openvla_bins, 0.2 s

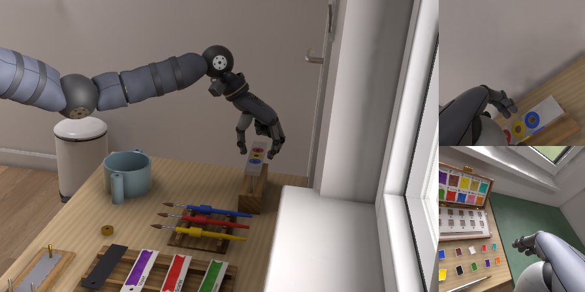R -425 136 590, -5 90 42, 58 37 -73, 96, tips 15 -12 123, 21 106 124, 4 106 125, -13 107 122, -28 104 102. L 87 10 1243, -4 90 42, -98 -11 14, 46, tips 15 -16 124, 24 -78 125, 7 -77 126, -10 -41 66, -21 -39 60. Base. Camera 1411, 4 -90 -42

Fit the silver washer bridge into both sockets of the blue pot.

128 128 128 128 128 128 255 128 128 128 128 128 128 128 128 128 128 128 128 128 128 128 128 134 131 127 128 127 93 128 127 128 128 129 128 128 130 128 128 128 128 128 128 128 128 128 128
